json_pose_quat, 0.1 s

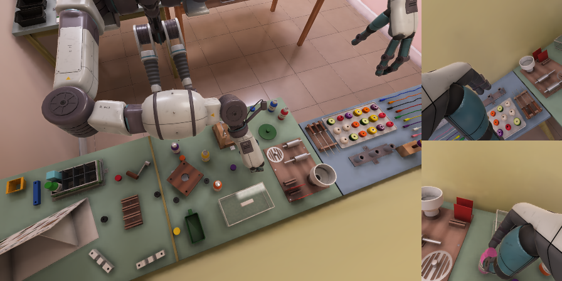R 781 244 85, 3 32 -95, 100 -9 0, 8, tips 21 38 153, 23 79 155, 9 54 85. L 599 660 325, 0 0 -100, -100 0 0, 119, tips 22 14 152, 30 -130 154, 6 -130 154. Base. Camera 957 14 767, -41 12 -91, 27 96 0
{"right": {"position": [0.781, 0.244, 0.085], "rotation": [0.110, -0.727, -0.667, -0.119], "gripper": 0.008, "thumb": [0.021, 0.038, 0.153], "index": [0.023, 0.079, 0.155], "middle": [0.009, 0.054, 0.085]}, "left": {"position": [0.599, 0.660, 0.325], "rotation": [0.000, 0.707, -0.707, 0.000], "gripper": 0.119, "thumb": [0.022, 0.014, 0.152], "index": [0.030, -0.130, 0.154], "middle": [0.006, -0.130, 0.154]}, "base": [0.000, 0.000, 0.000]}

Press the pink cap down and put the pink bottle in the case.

{"right": {"gripper": 0.000, "thumb": [0.022, 0.046, 0.152], "index": [0.024, 0.071, 0.153], "middle": [0.009, 0.054, 0.081]}}
